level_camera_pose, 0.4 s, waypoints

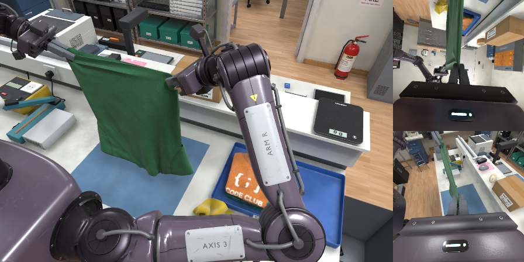R -66 406 578, -68 52 51, 60 -1 80, 3. L -367 406 708, 87 47 -13, 15 0 99, 3. Base. Camera 975, -1 72 70, 100 1 0
R483602394432552551560499580003 L408602427587547487515500599003 B500500500

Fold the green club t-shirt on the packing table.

R483601394432552551560499580004 L408601427587547487515500599005
